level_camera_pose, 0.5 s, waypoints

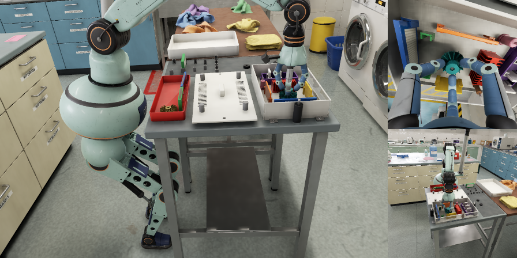R 285 468 947, 0 100 0, 34 0 94, 35, tips 0 -25 146, 22 12 146, -22 13 147. Base. Camera 513, -4 54 84, 100 7 0
R571617487500600500534500594035t500500500i500500500m500500500 B500500500

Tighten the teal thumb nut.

R571617487500600500426500568026t500504500i496498500m504498500
